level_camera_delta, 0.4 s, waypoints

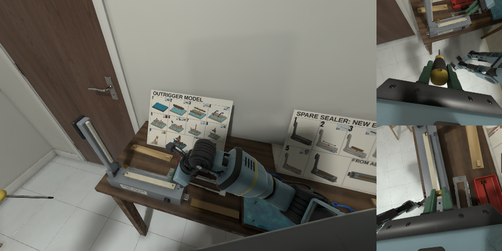R -62 528 306, -51 85 15, 27 -1 96, 13. L -436 289 131, 33 88 34, 71 0 -71, 33. Base. Head -10 41. Camera 642, 0 66 75, 100 0 0

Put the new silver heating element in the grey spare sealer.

R503514488500500500487 L500500500500500500467 B500500500 E500500
